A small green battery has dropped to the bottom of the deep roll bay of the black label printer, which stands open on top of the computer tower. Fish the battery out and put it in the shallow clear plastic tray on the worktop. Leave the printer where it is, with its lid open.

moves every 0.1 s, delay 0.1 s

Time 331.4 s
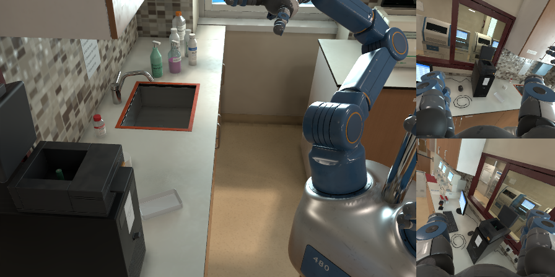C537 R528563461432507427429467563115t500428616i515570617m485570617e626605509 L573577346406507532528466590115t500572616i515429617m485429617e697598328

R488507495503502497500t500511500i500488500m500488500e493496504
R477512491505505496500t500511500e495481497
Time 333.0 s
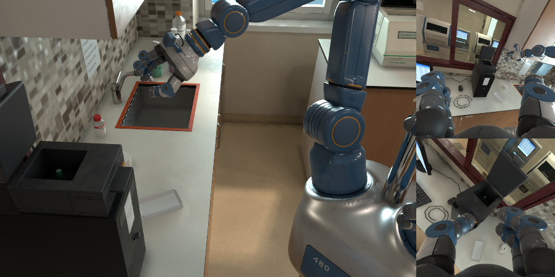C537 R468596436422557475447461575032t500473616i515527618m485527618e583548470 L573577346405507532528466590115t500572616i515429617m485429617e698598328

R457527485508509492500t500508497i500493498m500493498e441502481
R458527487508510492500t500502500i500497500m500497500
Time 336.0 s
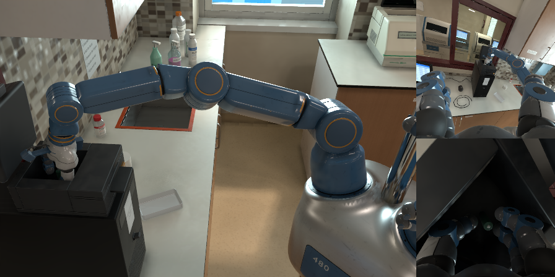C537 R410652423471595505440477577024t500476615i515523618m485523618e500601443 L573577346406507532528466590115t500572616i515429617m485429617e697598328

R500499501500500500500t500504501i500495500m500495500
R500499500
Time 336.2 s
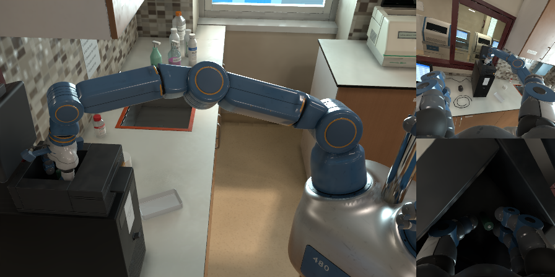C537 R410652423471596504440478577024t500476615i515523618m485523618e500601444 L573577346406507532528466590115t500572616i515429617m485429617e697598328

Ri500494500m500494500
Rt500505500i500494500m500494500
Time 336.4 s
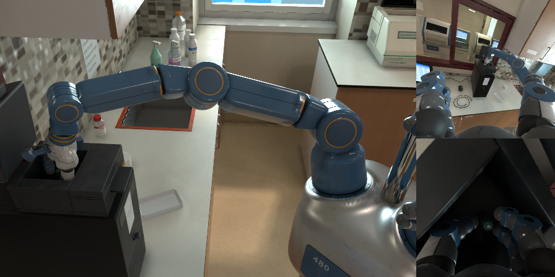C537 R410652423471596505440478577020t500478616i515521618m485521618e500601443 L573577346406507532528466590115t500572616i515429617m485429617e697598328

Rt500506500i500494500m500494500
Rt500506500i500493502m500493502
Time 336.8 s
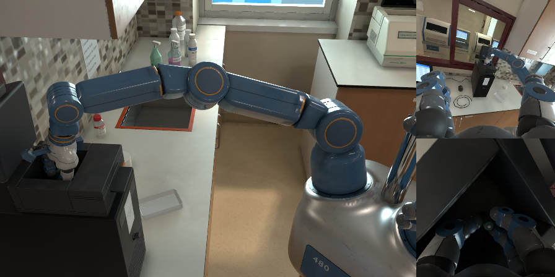C537 R410652423471596505440478577009t500484616i515515619m485515619e500601443 L573577346406507532528466590115t500572616i515429617m485429617e697598328

Rt500502500i500497500m500497500
Rt500501500i500499500m500499500
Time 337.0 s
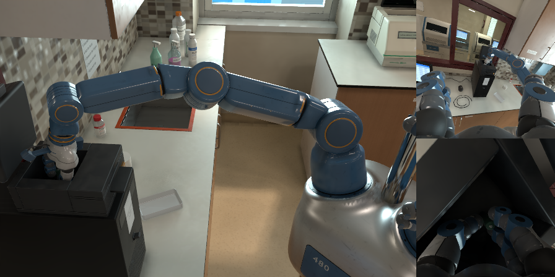C537 R410652423471596505440478577005t500485616i515513618m485513618e500601443 L573577346406507532528466590115t500572616i515429617m485429617e697598328

Rt500501499i500498499m500498499
Rt500501499
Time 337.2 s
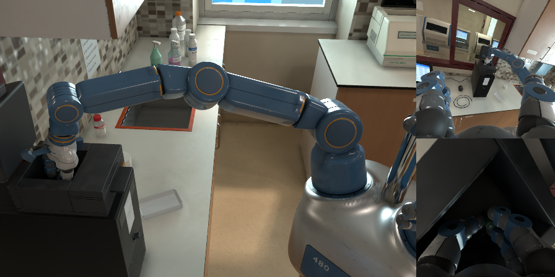C537 R410652423471596505440478577004t500486616i515512619m485512619e500601443 L573577346406507532528466590115t500572616i515429617m485429617e697598328

Rt500502499i500497500m500497500
hold
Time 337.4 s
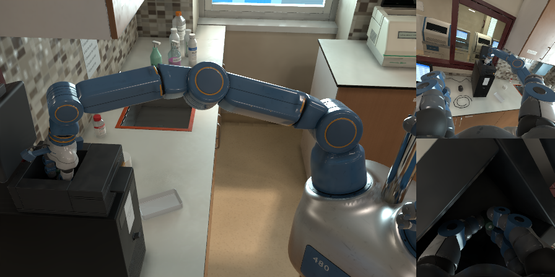C537 R410652423471596505440478577003t500486615i515511618m484511618e500601443 L573577346406507532528466590115t500572616i515429617m485429617e697598328

hold
R500493501500500501500
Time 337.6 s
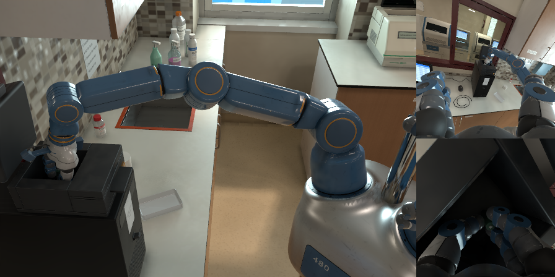C537 R410652423471596505440478577002t500487615i516511619m484511619e500601443 L573577346406507532528466590115t500572616i515429617m485429617e697598328

R501485500500500503500
R503476500499500505500
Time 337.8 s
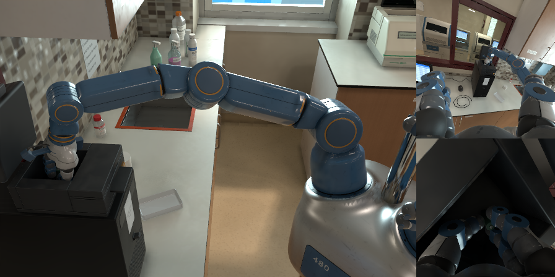C537 R410651423470595505440478577000t500487615i516510619m484510619e500601443 L573577346406507532528466590115t500572616i515429617m485429617e697598328

R506470500499500507500e512473517
R510466499499500509500e517467520
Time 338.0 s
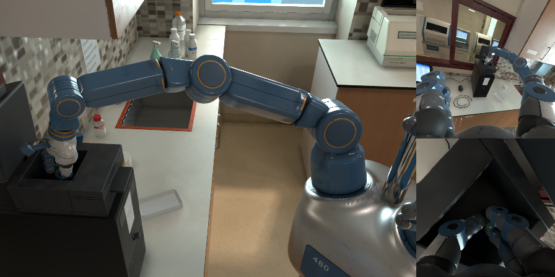C537 R410646423467594504441476577000t500487615i516510619m484510619e502596446 L573578346406507532528466590115t500572616i515429617m485429617e697598328

R513466498499500510500e520465520
R513469498499500509500e521468515
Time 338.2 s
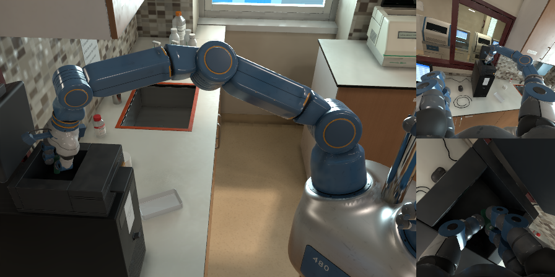C537 R412639422461592504442472577000t500487615i516509619m484510619e505589450 L573578346406507532528466590115t500572616i515429617m485429617e697598328

R511473498499500507500
R508480499499500505500
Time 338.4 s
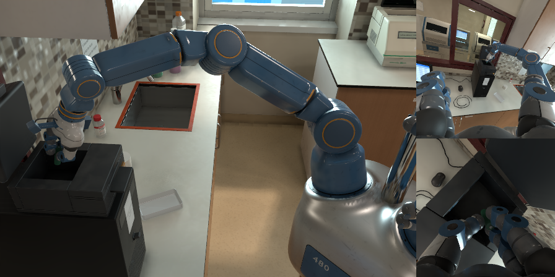C537 R415632422454589503445469577000t500487615i516509619m484510619e510582454 L573577347406507532528466590115t500572616i515429617m485429617e697598328

R505487499499500504500
R503494500
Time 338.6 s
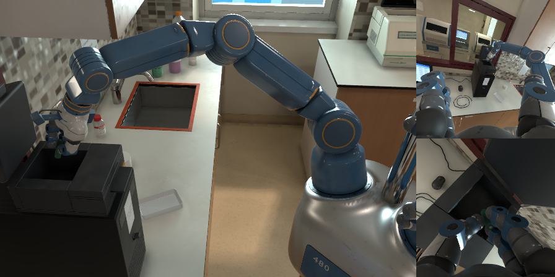C537 R417627422450587502446467577000t500487615i516509619m484510619e513578455 L573577346406507532528466590115t500572616i515429617m485429617e697598328

hold
hold
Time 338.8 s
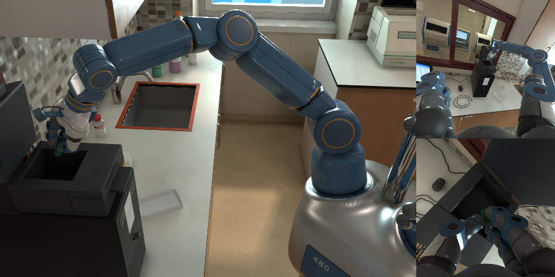C537 R418626422449586502447467578000t500487615i516509619m484510619e515576456 L573577346406507532528466590115t500572616i515429617m485429617e697598328

hold
R505499509502500500500
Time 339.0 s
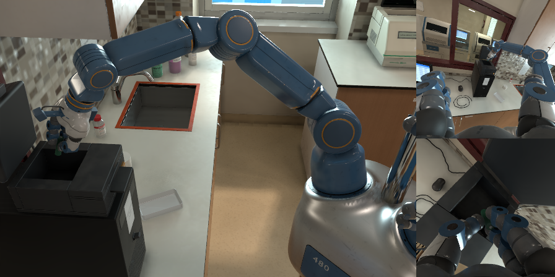C537 R418626422449586502447467578000t500487615i516509619m484510619e515576456 L573577346406507532528466590115t500572616i515429617m485429617e697598328

R511499520503500501500
R518499533504501502500
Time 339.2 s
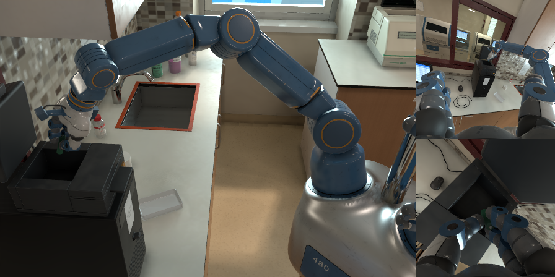C537 R419626424449586503447465577000t500487615i516509619m484510619e515575457 L572578346406507532528466590115t500572616i515429617m485429617e697598328

R523499542505501503500
R526500547506501503500
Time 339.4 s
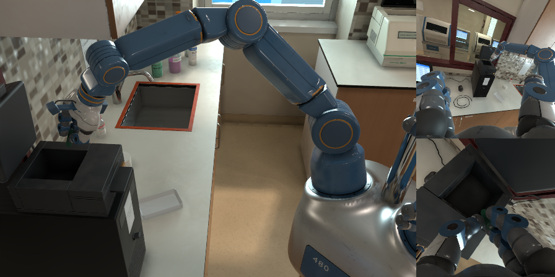C537 R423625432447584507448461576000t500487615i516509619m484510619e520571460 L573578346406507532528466590115t500572616i515429617m485429617e697598328

R526501548507502502500
R526503548507502502500
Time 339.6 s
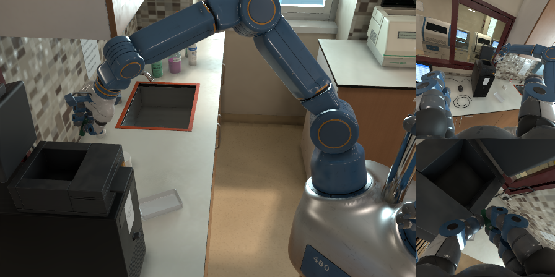C537 R429626443445583511450456575000t500487615i516509619m484510619e527565464 L573577347406507532528466590115t500572616i515429617m485429617e697598328

R525506547507501502500
R525509548507501502500
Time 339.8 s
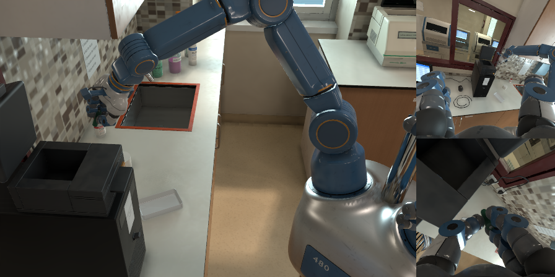C537 R434627453443581516452452573000t500487615i516509619m484510619e534561466 L573577346406507532528466590115t500572616i515429617m485429617e697598328

R526512548506502502500
R525517546506502503500
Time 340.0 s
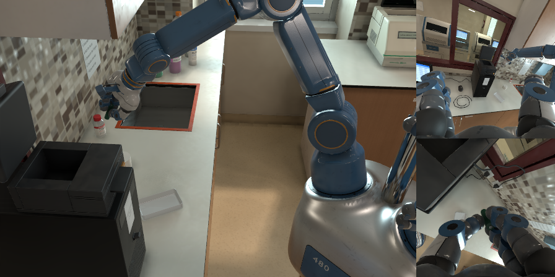C537 R439629464442579521453447571000t500487615i516509619m484510619e540558466 L573577346406507532528466590115t500572616i515429617m485429617e697598328

R524522543507501503500
R521528540505501501500
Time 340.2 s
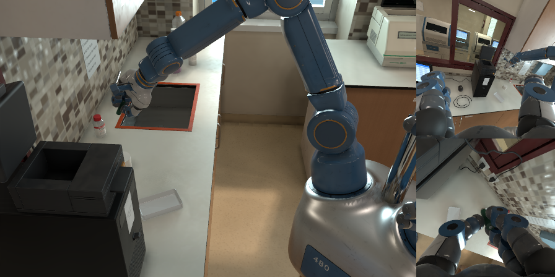C537 R444633474440576525455443569000t500487615i516509619m484510619e544555467 L573577347406507532528466590115t500572616i515429617m485429617e697598328

R519533538503501501500
R517540532
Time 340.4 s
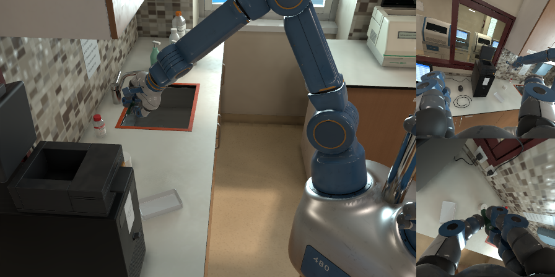C537 R449639483440575528456440567000t500487615i516509619m484510619e545555468 L573577346406507532528466590115t500572616i515429617m485429617e697598328

R515545526e487513517
R511550519
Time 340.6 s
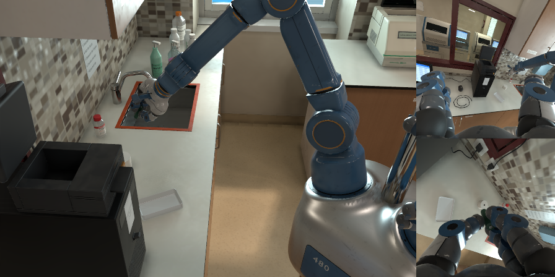C537 R452649489440574529457439567000t500487615i516509619m484510619e544556469 L573577346406507532528466590115t500572616i515429617m485429617e697598328

R508552514
R503553507
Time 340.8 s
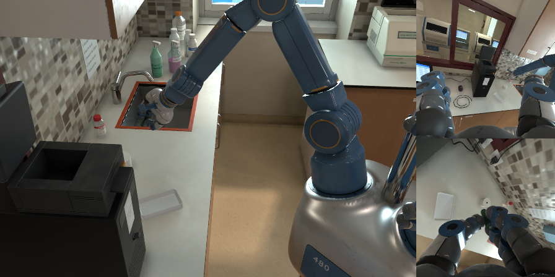C537 R454660493440575528457440567000t500487615i516509619m484510619e540561474 L573577346406507532528466590115t500572616i515429617m485429617e697598328

R501554503500500500500e481539538
R500554501e485547544
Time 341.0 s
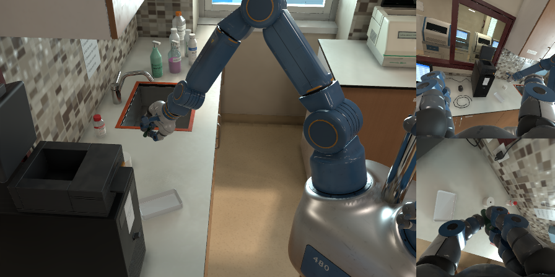C537 R455672494440575528457440567000t500487615i516509619m484510619e535567480 L573577346406507532528466590115t500572616i515429617m485429617e697598328

R501553502500500499500e489553543
R500553501498500495500e488549531
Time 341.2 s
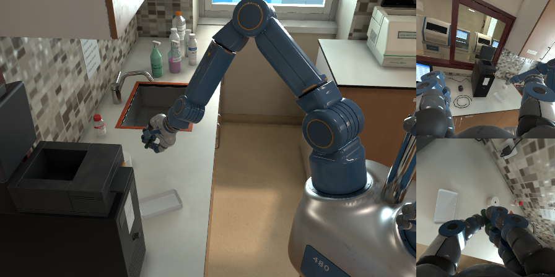C537 R455684495440575528456440567000t500487615i516509619m484510619e531577490 L573577346406507532528466590115t500572616i515429617m485429617e697598328

R500554500495500490500e483541514
R500554499494500487500e477534499
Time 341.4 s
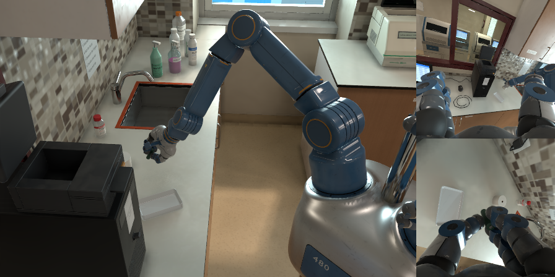C537 R455696495444579527453444568000t500487615i516509619m484510619e528588497 L573577347406507532528466590115t500572616i515429617m485429617e697598328

R500554499494500485500
R500552500494500485500
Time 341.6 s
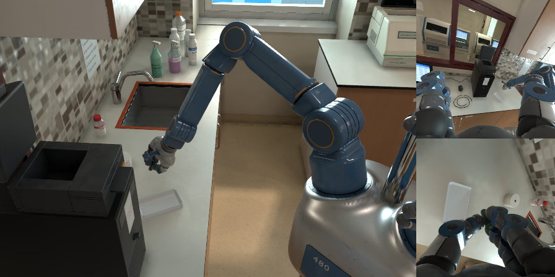C537 R455708495453585523448452571000t500487615i516509619m484510619e523596497 L573577346405507532528466590115t500572616i515429617m485429617e697598328

R500551500493500485500
R500549501494500486500
